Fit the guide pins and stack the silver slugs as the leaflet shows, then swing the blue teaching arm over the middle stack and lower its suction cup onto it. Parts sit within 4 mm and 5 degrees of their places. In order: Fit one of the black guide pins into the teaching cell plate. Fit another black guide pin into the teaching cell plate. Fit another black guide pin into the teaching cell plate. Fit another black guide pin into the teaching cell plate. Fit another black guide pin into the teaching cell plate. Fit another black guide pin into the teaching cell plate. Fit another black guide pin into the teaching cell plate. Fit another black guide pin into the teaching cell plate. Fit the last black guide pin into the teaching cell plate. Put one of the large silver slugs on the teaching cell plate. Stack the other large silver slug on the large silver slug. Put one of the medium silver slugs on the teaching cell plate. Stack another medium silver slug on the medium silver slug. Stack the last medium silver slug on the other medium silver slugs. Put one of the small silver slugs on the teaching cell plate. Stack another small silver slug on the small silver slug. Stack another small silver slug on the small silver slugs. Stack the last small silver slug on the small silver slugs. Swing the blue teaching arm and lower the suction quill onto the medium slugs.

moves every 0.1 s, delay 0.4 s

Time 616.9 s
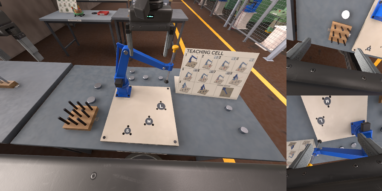C552 R504545332500600500400500502110e549465276 L393546325500600500600500498110e383473261 E502552

hold
R500498500 L500498500
R500493500e500493500 L500493500e500493500
R500486500e500485500 L500486500e499486500
R500479499e500479500 L501479499e500479500
R500474499e500477499 L501474499e502476499
R500472500e500476498 L500472500e503475499
R501473500e500476498 L500473500e502475500
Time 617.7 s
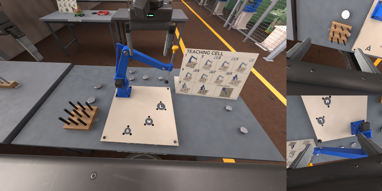C552 R504544332500600500400500502110e549466275 L393545325500600500600500498110e383474261 E502553

R501477500e500477500 L500476500e501477500
R500478500e500478500 L500478500e500478500
R500479500e500478500 L500478500e500478500
R500478500e500478500 L500479500e500478500
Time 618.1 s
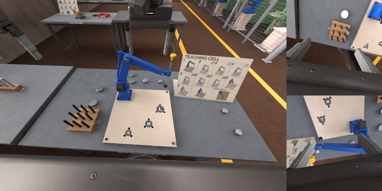C552 R504543332500600500400500502110e549466275 L393544325500600500600500498110e383474261 E502552

R500477500e500478500 L500478500e500478500
R500479499e500478500 L501479500e499479500
R500479499e500478500 L501478500e499479500
R500479500e500478500 L500478500e500478500
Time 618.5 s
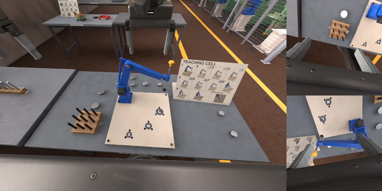C552 R504543332500600500400500502110e549466275 L393544325500600500600500498110e384474261 E502552

R500480500e500478501 L500480500e499479500
R501485500e501479503 L500484500e496481501
R501491500e501487503 L500491500e496489501
L500497500e498496500
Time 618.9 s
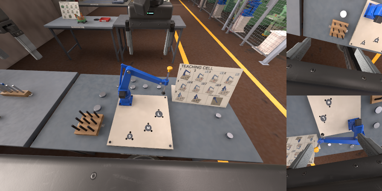C552 R504543332500600500400500502110e549466275 L393544325500600500600500498110e384474261 E502552

hold
hold
hold
R501500499500501500460
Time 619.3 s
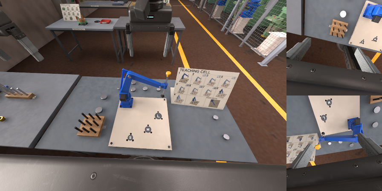C552 R504545332500600500400500502110e549465276 L393546325500600500600500498110e383473261 E502552

R503505500500504500460
R506512501500508500460
R510519503500513500460
R513524504500517500460
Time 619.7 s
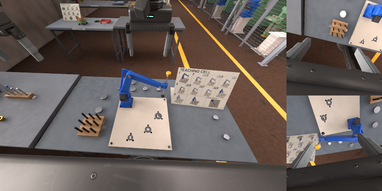C552 R504545332500600500400500502110e549465276 L393546325500600500600500498110e383473261 E502552

R515526504500519500460e517509521
R515527503500519500466e521513525
R515527503500519500500e522515525
R514527504500519500500e517514521
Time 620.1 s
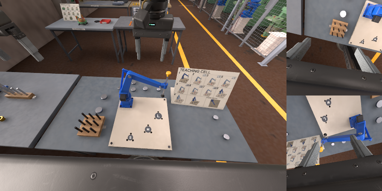C552 R507550332500600500401500516069e551466278 L393546325500600500600500498110e383473261 E502552

R514526504500519500500
R514526503500519500500
R514526503500519500500e515515519
R513524503500518500500e517517521
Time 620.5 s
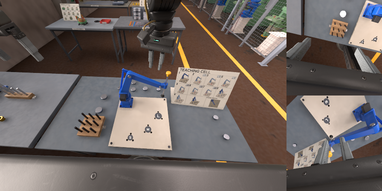C552 R512561334500600500409500542028e559470287 L393546325500600500600500498110e383473261 E502552

R510519503501515500500e513515516
R508513502501510500500
R504507501500505500500
hold
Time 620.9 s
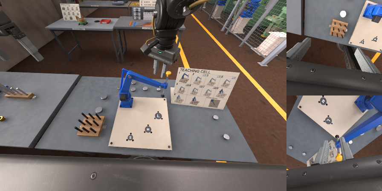C552 R518572336500600500424500564028e565476295 L393546325500600500600500498110e383473261 E502552

hold
hold
hold
B500500498
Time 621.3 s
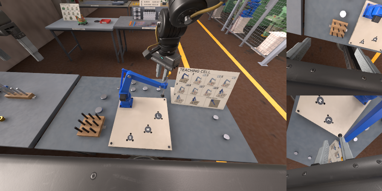C552 R521577336500600500432500574028e569480299 L393546325500600500600500498110e383473261 E502552

B500500492
B500500483
B500500473
R502500500 B500500465
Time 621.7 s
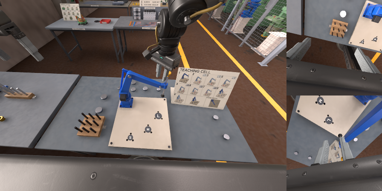C552 R521577336500600500432500574028e569480300 L393546325500600500600500498110e383473261 E502552

L503500501 B500500457
R502500500 B500500449
B500500442
R501500499500501500500 L501499500 B500500436
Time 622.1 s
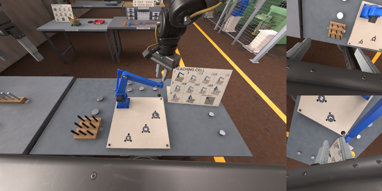C552 R521577336500600500432500574028e568480301 L393546325500600500600500498110e383473260 E502552

B500500432
B500500428
B500500425
R501499500 B500500421
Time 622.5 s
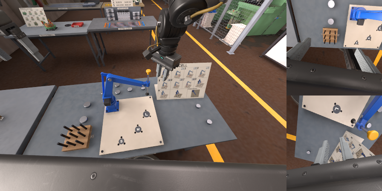C552 R521577336500600500432500574028e567480301 L394546325500600500600500498110e382473258 E502552

B500500420
B500500420
B500500420
R500500499 B500500421
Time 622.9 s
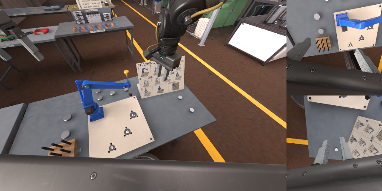C552 R521577336500600500433500574028e566480302 L394546325500600500600500498110e382473258 E502552

B500500424
B500500428
B500500432
B500500439
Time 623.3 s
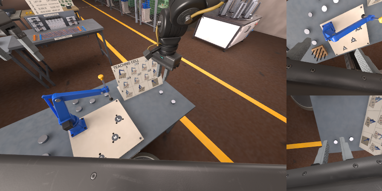C552 R521577336500600500433500574028e566480301 L394546325500600500600500498110e382473258 E502552

B500500445
B500500452
B500500459
L499500499 B500500468
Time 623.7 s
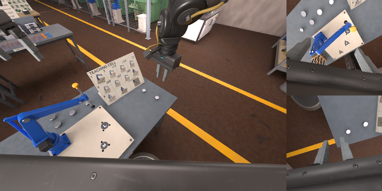C552 R521577336500600500433500574028e567480301 L394546325500600500600500498110e382473259 E502552

R499500500 B500500477
B500500486
R497499499 L498500499
R498499499 B495500500
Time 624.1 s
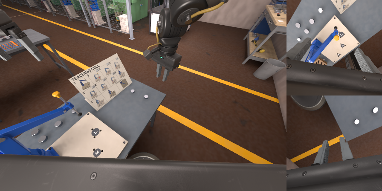C552 R521577336500600500433500574028e568480300 L394546325500600500600500498110e382473260 E502552

B486500502
R500499498 B477500503
R501498495501499500500 B468500504
R501498495 B459500505
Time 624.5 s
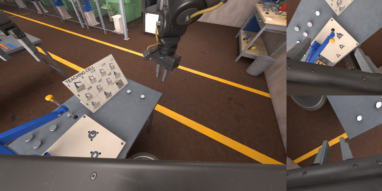C552 R520577336500600500433500574028e569480300 L393546325500600500600500498110e383473261 E502552

B451500506
B444500506
B440500507
B436499508
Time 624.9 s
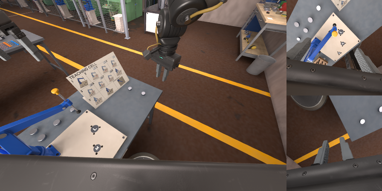C552 R521577336500600500432500574028e569480301 L393546325500600500600500498110e383473263 E502552

B434499508
B432499506
B433500506
B435500506
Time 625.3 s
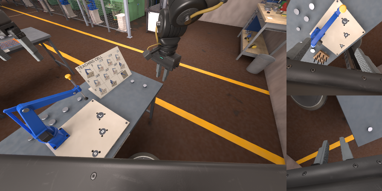C552 R521577336500600500432500574028e569480302 L393546325500600500600500498110e383473265 E502552

B437499507
B442499508
B448500505
B456500503
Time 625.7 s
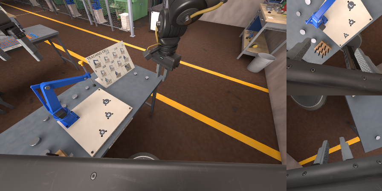C552 R521577336500600500432500574028e569480304 L393546325500600500600500498110e383473265 E502552

B463500504
B471500504
B482500502
B491500501
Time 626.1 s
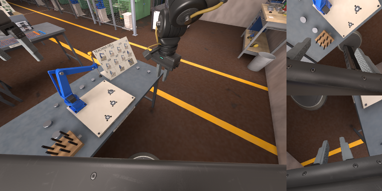C552 R521577336500600500432500574028e569480303 L393546325500600500600500498110e383473265 E502552

B498500503
B500500509
B501500517
B500500525
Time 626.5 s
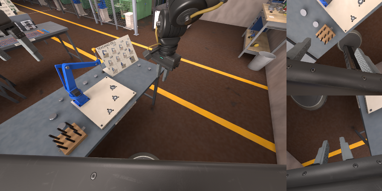C552 R521577336500600501432499574028e569480301 L393545325500600500600500498110e383473263 E502552

R498498498 L498499496 B500500533
R497499498 B500500540
B500500547
L499501501 B500500553
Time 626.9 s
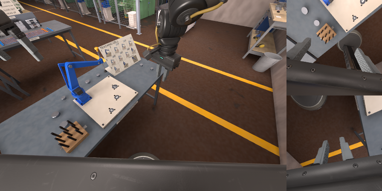C552 R521577336500600500432500574028e569480298 L393546325500600500600500498110e383473262 E502552

B500500559
B500500564
R499499499 L499499498 B499500568
B499500573
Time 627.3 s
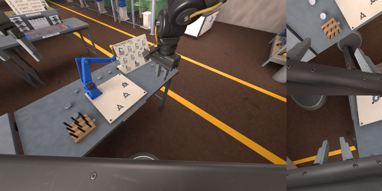C552 R520577336500600500432500574028e570480298 L393546325500600500600500498110e384473263 E502552

B500500577
L500500499 B500500579
B499500580
B499500581
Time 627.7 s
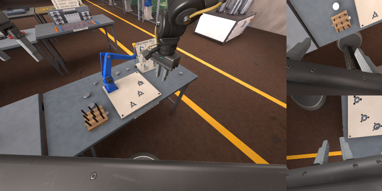C552 R520577336500600500432500574028e571480298 L393546325500600500600500498110e384473264 E502552

B500500582
B500500582
B500500581
B500500579
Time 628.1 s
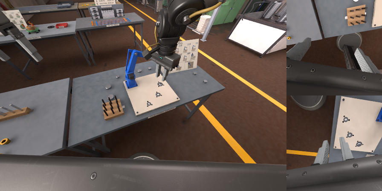C552 R520577336500600500432500574028e571480297 L393546324500600500600500498110e384473264 E502552

B499500575
B499500571
B500500567
B500500563
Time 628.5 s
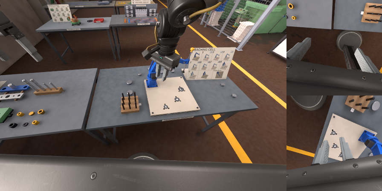C552 R520577336500600500432500574028e571480297 L393546324500600500600500498110e384473264 E502552

B500500556
B500500550
B500500544
L502499500 B499500537
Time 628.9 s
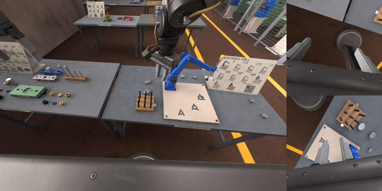C552 R520577336500600500432500574028e570480298 L393546324500600500600500498110e384473264 E502552

R502500499 B499500530
B500500522
L502500501 B500500515
R502500501
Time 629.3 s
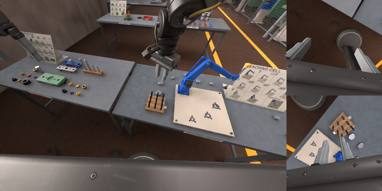C552 R520577336500600500432500574028e570480299 L393546324500600500600500498110e383473262 E502552

hold
hold
hold
hold
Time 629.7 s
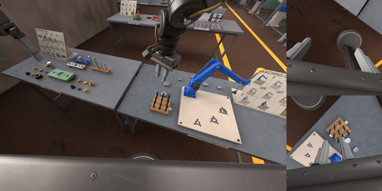C552 R520577336500600500432500574028e569480300 L393546325500600500600500498110e383473261 E502552

hold
hold
hold
hold
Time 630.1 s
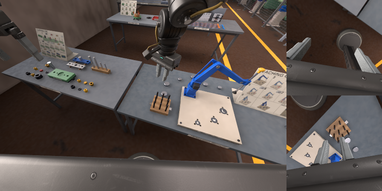C552 R521577336500600500432500574028e569480300 L393546325500600500600500498110e382473261 E502552

R503506502500504500500
R507512505500509500500
R511519508500515500500
R513524510500519500500
R514527511500521500500e514524520
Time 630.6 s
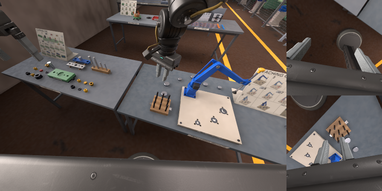C552 R521577336500600500432500574028e569480299 L393546325500600500600500498110e383473261 E502552

R514527512500521500500e516527520
R514527512500520500500
R514527511500520500500
R514527511500521500500
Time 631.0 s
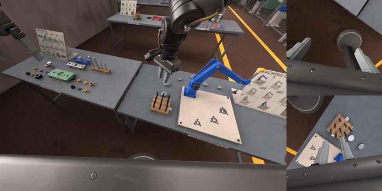C552 R524584339500600500447500585028e571485304 L393546325500600500600500498110e383473261 E502552

R513527511501521500500e512526515
R514527511501521500500e514530515
R514528511500521500500
R514528512500521500500
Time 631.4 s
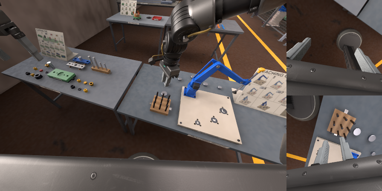C552 R530595344500600500474500596028e576495311 L393546325500600500600500498110e383473261 E502552

R513527512500521500500
R512527512501521500500
R513528511500521500500
R513528511500521500500
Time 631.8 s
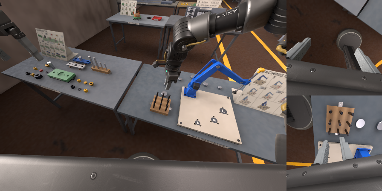C552 R535606349500600500503500600028e581506317 L393546325500600500600500498110e383473261 E502552

R513528512500521500500e510532508
R513528512501521500500e510533507
R513528512501520500500
R513527512500520500500
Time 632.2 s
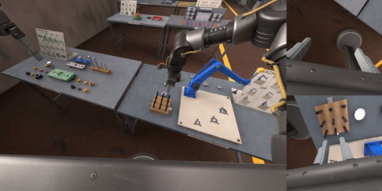C552 R541617353500600500533500594028e584516321 L393546325500600500600500498110e383473261 E502552

R512526511500519500500
R510522509500516500500
R507516506501512500500
R504508503
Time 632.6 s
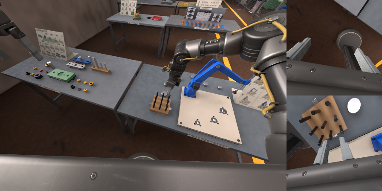C552 R546629358500600500559500581028e587528324 L393546325500600500600500498110e383473261 E502552

hold
R500500500500500500500
hold
hold
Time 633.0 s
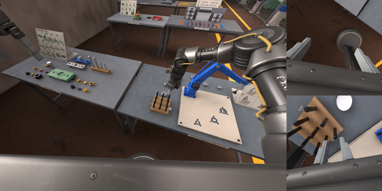C552 R550638362500600500576501565028e588537325 L393546325500600500600500498110e383473261 E502552

R500512500
R500525499
R500531499
R499528500
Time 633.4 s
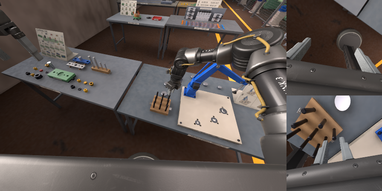C552 R550639363499600500577500564028e588537325 L393545325500600500600500498110e383473261 E502552

R499518500
hold
hold
R501499500500500500472
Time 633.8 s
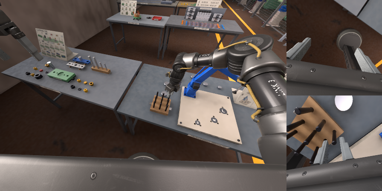C552 R550646362499600500577500564028e587543326 L393545325500600500600500498110e383473261 E502552

R501500500
hold
hold
hold
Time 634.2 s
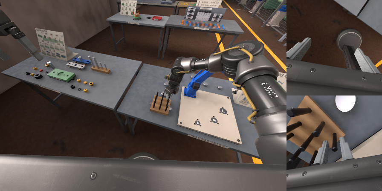C552 R550651362500600500577500564028e586546326 L393546325500600500600500498110e383473261 E502552

hold
R500488500
R500476500
R503471499500502500500
R509476496500504500500
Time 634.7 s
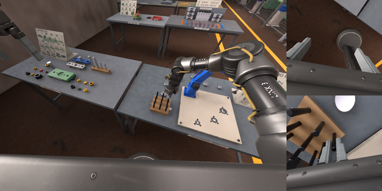C552 R550651362500600500577500564011e586546326 L393546325500600500600500498110e383473261 E502552

R523486491500509500500
R537496487500515500500
R546502484500519500500e539497485
R550503483500520500500e541498482
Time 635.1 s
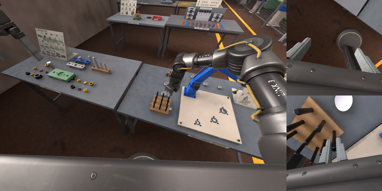C552 R550644362500600500577500563011e588541325 L393546325500600500600500498110e383473261 E502552

R550503481499520500500
R550501481499521500500
R550500482500521500500
R551498483500521500500
